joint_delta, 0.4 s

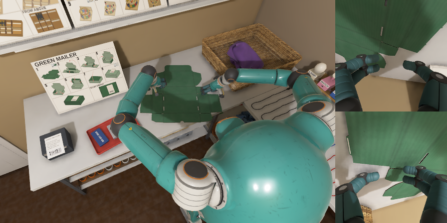R joints 55 58 -59 100 55 -58 -28, 531 -214 14, 39 17 -90, 6 98 21, 46, tips 0 -32 130, 12 31 131, -12 31 131. L joints 77 38 -63 70 70 -63 -52, 639 93 90, 34 -24 -91, 20 96 -18, 46, tips 0 32 129, 12 -31 130, -12 -31 130. Torso joints 476. Base. Camera -49 363 936, 50 -26 -83, -44 -90 2

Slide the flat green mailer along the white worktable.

R490492496488489513498499t500500499i500501500m500501500 L476390506293489629367501t500500500i500500499m500500499 B500500500
